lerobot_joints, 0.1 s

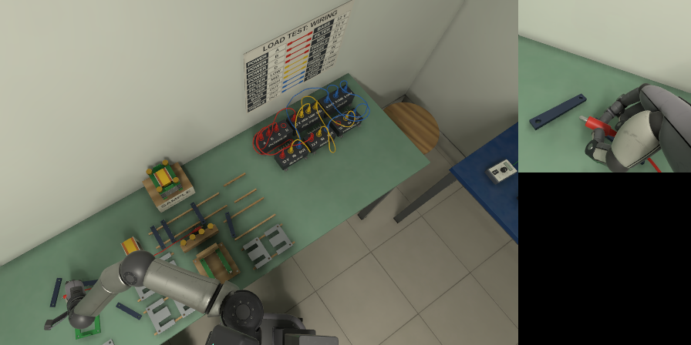R joints 97 23 41 73 55 55 -23, 657 -204 52, 46 13 -88, 31 -95 2, 2, tips 15 27 90, 16 46 92, 5 38 53, -8 35 48. Torso joints 798. Base. Camera 36 -124 1329, 1 -40 -92, -100 -4 1
{"j1.pos": 97.1, "j2.pos": 23.4, "j3.pos": 40.5, "j4.pos": 72.7, "j5.pos": 55.1, "j6.pos": 54.9, "j7.pos": -22.5, "grip.pos": 3, "thumb_x.pos": 14.8, "thumb_y.pos": 27.2, "thumb_z.pos": 90.1, "index_x.pos": 15.5, "index_y.pos": 46.4, "index_z.pos": 91.5, "middle_x.pos": 5.5, "middle_y.pos": 37.5, "middle_z.pos": 53.5, "ring_x.pos": -8.3, "ring_y.pos": 35.2, "ring_z.pos": 48.0, "t1.pos": 797.7, "forward.pos": 0.0, "left.pos": 0.0, "turn_left.pos": 0.0}

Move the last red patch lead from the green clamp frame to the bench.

{"j1.pos": 105.6, "j2.pos": 28.8, "j3.pos": 41.4, "j4.pos": 84.1, "j5.pos": 55.7, "j6.pos": 59.9, "j7.pos": -23.5, "grip.pos": 0, "thumb_x.pos": 13.8, "thumb_y.pos": 31.2, "thumb_z.pos": 89.1, "index_x.pos": 16.4, "index_y.pos": 41.7, "index_z.pos": 88.9, "middle_x.pos": 5.4, "middle_y.pos": 37.1, "middle_z.pos": 53.8, "ring_x.pos": -8.2, "ring_y.pos": 35.6, "ring_z.pos": 47.5, "t1.pos": 797.6, "forward.pos": 0.1, "left.pos": 0.1, "turn_left.pos": 0.0}
